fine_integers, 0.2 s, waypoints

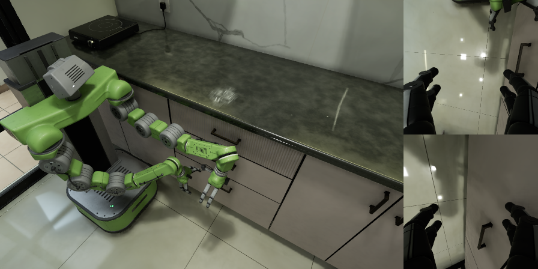R 490 213 358, 20 40 -90, -8 92 39, 124, tips 18 -68 147, 18 72 145, -18 71 146, -18 -68 146. L 680 107 547, -14 -21 -97, -4 98 -21, 121, tips 18 69 146, 18 -68 147, -18 -69 147, -18 69 147. Camera 943 -399 1515, -37 59 -71, 85 53 0
49050,21302,35760,-593,28667,5974,12364,1817,-6810,14686,1842,7154,14528,-1842,7124,14561,-1842,-6779,14640,68031,10662,54724,302,-29820,3199,12094,1826,6859,14611,1842,-6835,14666,-1842,-6887,14672,-1842,6866,14677

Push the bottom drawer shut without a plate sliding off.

49055,13283,37655,-717,28659,6016,12124,1834,-6741,14662,1842,6854,14628,-1842,6824,14661,-1842,-6742,14617,67676,6255,54698,303,-29820,3178,12121,1827,6857,14611,1842,-6870,14655,-1842,-6879,14680,-1842,6871,14671
